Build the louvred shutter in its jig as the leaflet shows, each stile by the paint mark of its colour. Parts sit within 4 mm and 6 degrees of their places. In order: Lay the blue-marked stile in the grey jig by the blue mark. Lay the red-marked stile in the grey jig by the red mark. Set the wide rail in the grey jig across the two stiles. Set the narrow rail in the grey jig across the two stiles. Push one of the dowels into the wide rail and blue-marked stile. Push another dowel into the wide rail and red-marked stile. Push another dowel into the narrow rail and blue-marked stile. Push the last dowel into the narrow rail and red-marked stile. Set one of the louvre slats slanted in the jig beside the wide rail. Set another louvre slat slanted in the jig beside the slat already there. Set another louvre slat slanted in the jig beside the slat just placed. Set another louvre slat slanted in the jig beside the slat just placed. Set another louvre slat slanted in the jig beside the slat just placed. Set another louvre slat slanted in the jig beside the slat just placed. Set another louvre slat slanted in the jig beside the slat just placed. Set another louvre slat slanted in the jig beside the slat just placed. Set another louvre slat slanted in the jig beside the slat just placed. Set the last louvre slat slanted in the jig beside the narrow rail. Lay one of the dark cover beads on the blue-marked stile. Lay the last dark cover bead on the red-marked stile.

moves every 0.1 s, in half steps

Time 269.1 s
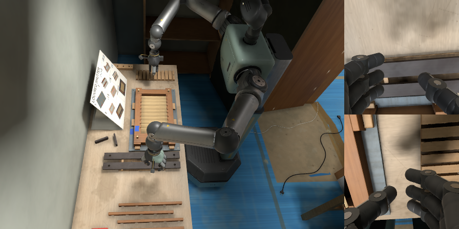C554 R490791546500600499493501600011t500485645i523514647m500513646r477513647e527686602 L498792382502600500400502506043t500530645i523470647m500470646r477470647e564695365

L470510528500446500500
L470508528500446500500
L470508528500446500500
L472508527500444500500
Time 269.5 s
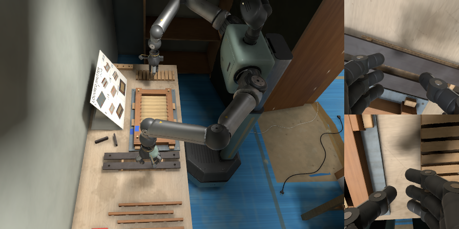C554 R490791546500600499493501600011t500485645i523514647m500513646r477513647e527686602 L491795388502600501406503466045t500532645i523470646m500469646r477470646e557698369

L472508527500444500500
L470510528500446500500e462500530
L470510528500446500500e460498536
L469510526500446500500e465506531
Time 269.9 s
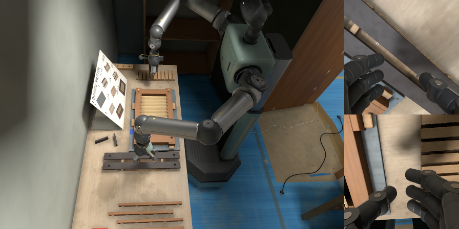C554 R490791546500600499493501600011t500485645i523514647m500513646r477513647e527686602 L484797394502600502427503431045t500532645i523470646m500469646r477470646e550698375

L473512526500446500500
L472512527500446500500
L472514527500446500500
L472514527500446500500
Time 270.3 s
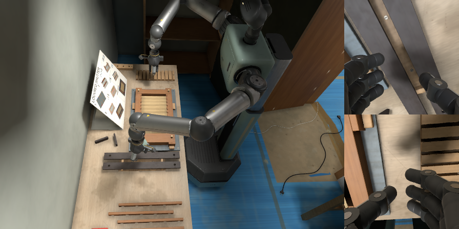C554 R490791546500600499493501600011t500485645i523514647m500513646r477513647e527686603 L478801400502600503460503408045t500532645i523470646m500469646r477470646e544702381

L472516524500446500500
L478520522501452502500
L483524519501460502500
L489524513500472500500
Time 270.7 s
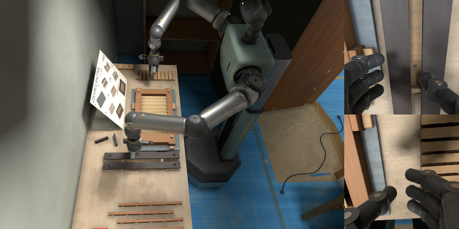C554 R490791546500600499493501600011t500485645i523514647m500513646r477513647e527686602 L472806405501600504495504400045t500532645i523470646m500469646r477470646e540707386

L493520508500484500500
L499510503500492500500
hold
L503498501
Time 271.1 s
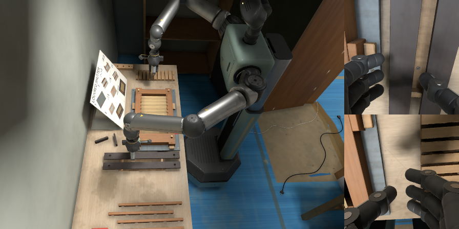C554 R490791546500600499493501600011t500485645i523514647m500513646r477513647e527686603 L471809406501600504504504400045t500532645i523470646m500469646r477470646e539709388

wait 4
R501498502
hold
hold
hold
L503506501
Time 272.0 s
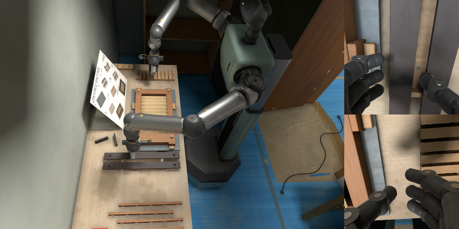C554 R490791546500600499493501600011t500485645i523514647m500513646r477513647e528686603 L471809406500600504503504400045t500532645i523470646m500469646r477470646e539709388

L504514503501498502500
L506520503
L505524502500496500500
L504524503
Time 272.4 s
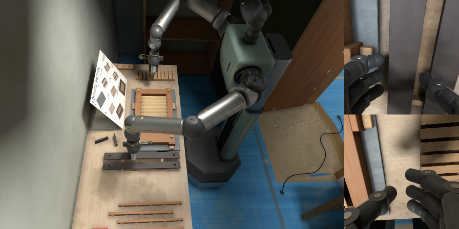C554 R490791546500600499493501600011t500485645i523514647m500513646r477513647e528686603 L472814406500600504505504400045t500532645i523470646m500469646r477470646e539712388

L504524503t500499500i500501500m500501500r500501500
L503518501t500495500i500505500m500504500r500505500
L503512501
Lt500495500i500505500m500504500
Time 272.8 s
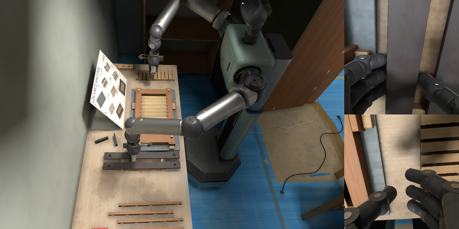C554 R490791546500600499493501600011t500485645i523514647m500513646r477513647e528686603 L472818406500600504506504400039t500529645i523473646m500472646r477473646e538714389

Lt500500501i500505500m500504500r500505500
Lt500501500i500499500m500504500r500499500
Lt500499500i500501500m500499500r500501500
Lt500486496i500505499m500504499r500505499
Lt500474491i500512497m500509498r500512497
Lt500469487i500516495m500515496r500516495
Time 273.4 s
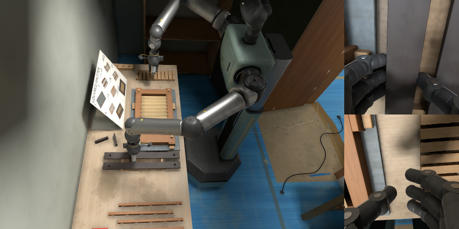C554 R490791546500600499493501600011t500485645i523514647m500513646r477513647e528686603 L472818406500600504506504400035t500526645i523474647m500474646r477474647e538715389

Lt500473488m500514496
Lt500475490
L503486501t500476491i500515496r500515496
L503472501t500477492
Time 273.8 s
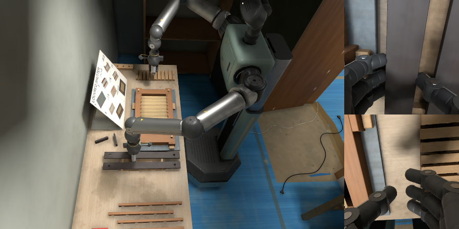C554 R490791546500600499493501600011t500485645i523514647m500513646r477513647e528686603 L472816406500600504506504400034t500526644i523474647m500474646r477474646e538714389

L502454503500498500500m500513497
L504444507500494500500r500514496e498470497
L503440521500484500500t500478492i500514496e494466501
L503446535500472500500m500512497e492466507
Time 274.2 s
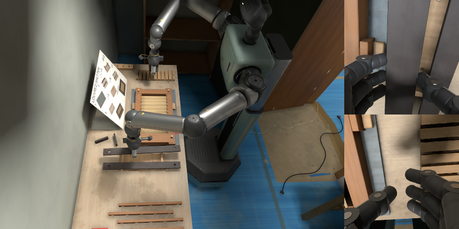C554 R490791546500600499493501600011t500485645i523514647m500513646r477513647e528686603 L472805409499600504514504401034t500526645i523475647m500474646r477474646e539708387

L501460552500460500500i500513496e488472516
L503476563499452498500e480482525
L503484571501448497500e478490530
L501486572502446499500e478488530
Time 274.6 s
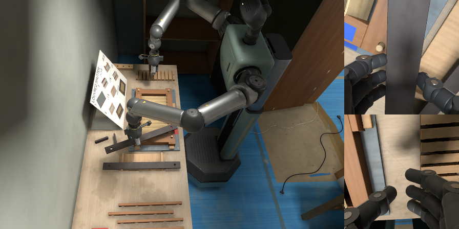C554 R490791546500600499493501600011t500485645i523514647m500513646r477513647e528686603 L472800423499600504548504412034t500526645i523475647m500474646r477474646e537703390

L502492574500446500500e476496534
L502494574500446500500e475496537
L503496576502446499500t500479493r500513497e475496541
L503494576502444499500e476500543
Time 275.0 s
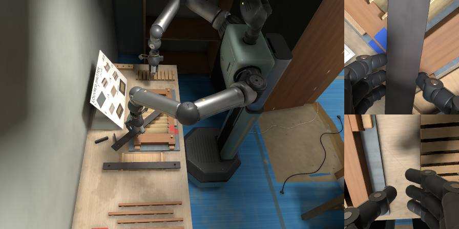C554 R490791546500600499493501600011t500485645i523514647m500513646r477513647e528686603 L472799439498600503579504438034t500526645i523475647m500474646r477474646e532701397

Re497500495 L503496571500444500500e475500546
L503500571500446500500m500511497e476504548
L501502572500446500500e475510550
L503506571502446499500r500512497e477508554
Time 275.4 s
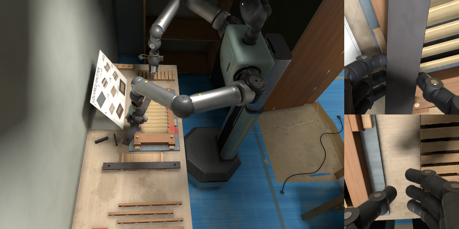C554 R490791546500600499493501600011t500485645i523514647m500513646r477513647e528686603 L472800455497600502597503475034t500527645i523475647m500474646r477475647e528702406

Re497498495 L503510563503452501500t500479493i500512497e481506552
L503516551501460502500e485512543
Re496508497 L503522535500472500500
L502518520500482500500
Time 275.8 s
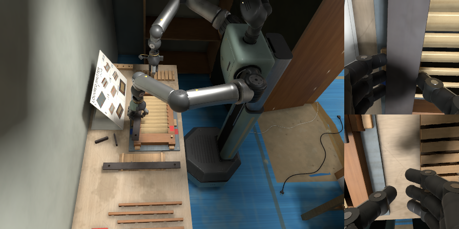C554 R490791547500600499494501600011t500485645i523514647m500513646r477513647e527686602 L472804465497600501600503501034t500527645i523475647m500474646r477475647e524704415

L504512507
L503502501501498502500
hold
hold
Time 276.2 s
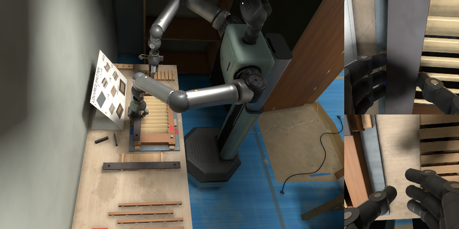C554 R490791546500600499493501600011t500485645i523514647m500513646r477513647e528687603 L472805465496600501600504503034t500527645i523475647m500474646r477475647e524706416

hold
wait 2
L503496496
hold
hold
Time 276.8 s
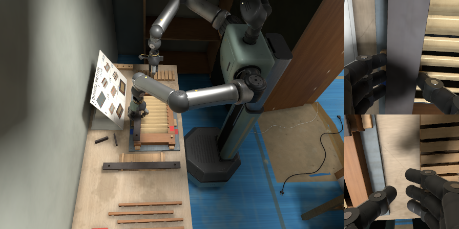C554 R490791546500600499493501600011t500485645i523514647m500513646r477513647e528687603 L472805465496600501600504503034t500527645i523475647m500474646r477475647e524706416

hold
L503498498500498500500
L502500499503496501500
L502502499504496503500
L503504498
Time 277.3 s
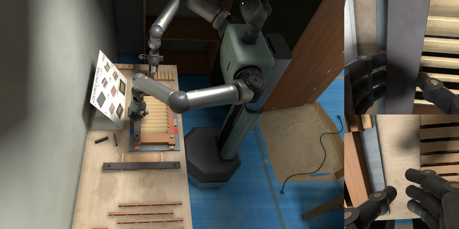C554 R490791546500600499493501600011t500485645i523514647m500513646r477513647e528687603 L472805465496600502600504506034t500527645i523475647m500474646r477475647e525706415

L502506499
L503508501
L503510501
L502510499
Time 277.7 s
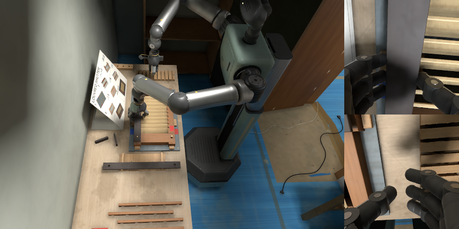C554 R490791546500600499493501600011t500485645i523514647m500513646r477513647e528687603 L472807465495600502600505506034t500527645i523474647m500474646r477475647e525708415

L502508499
L503508498
L503510498
L503510498
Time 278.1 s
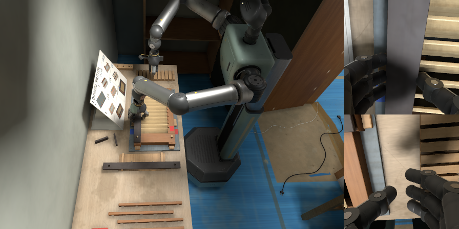C554 R490791546500600499493501600011t500485645i523514647m500513646r477513647e528687603 L472810465495600502600505506034t500527645i523474647m500474646r477475647e525709415

L502506499
hold
hold
hold
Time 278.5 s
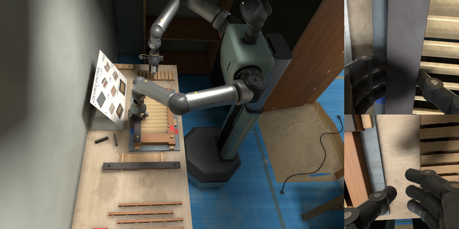C554 R490791546500600499493501600011t500485645i523514647m500513646r477513647e528687603 L472811465495600502600505506034t500527645i523475647m500474646r477475647e525710415

hold
Lt500480494
R502492499 Lt500490498i500506499m500506499r500506499
R502482499 Lt500499500i500501500m500501500r500501500
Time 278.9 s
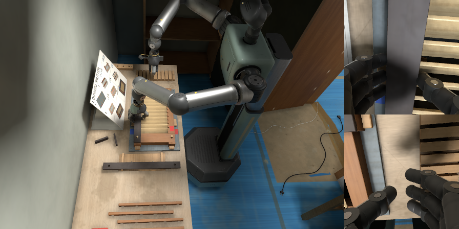C554 R490790546500600499493501600011t500485645i523514647m500513646r477513647e528686603 L472811465495600502600505506035t500527645i523475647m500475646r477475647e525710416

R502476499 Lt500501500i500499500m500499500r500499500
R503476498 Lm500499500
R502482499 L503494498i500499500m500499500r500499500
R502490499 L502482499t500501500i500499500m500499500r500499500
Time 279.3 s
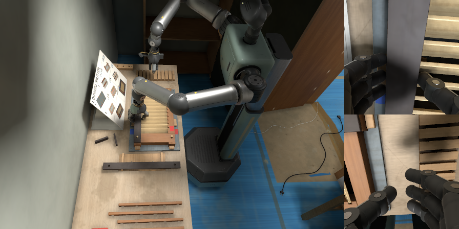C554 R490786546500600499493501600011t500485645i523514647m500513646r477513647e528684603 L472810465495600502600505506038t500529645i523473647m500473647r477473647e525710415

L502464495500502500500t500503500i500496500m500496500r500496500
L504450486500508500500e499466489
L504448470500520500500m500498500r500497500
L503452452500532500500m500499500
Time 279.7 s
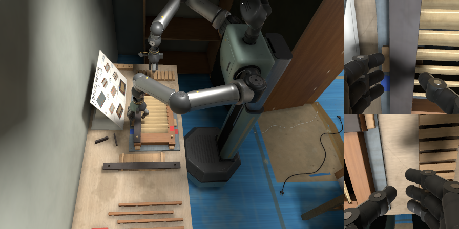C554 R490786546500600499493501600011t500485645i523514647m500513646r477513647e529684603 L472802462495600503600505498044t500531645i523470647m500470647r477470647e526703412

L506466433500540500500
L505478419500548500500
L505488410499552498500
L506496412497552499500e522478461
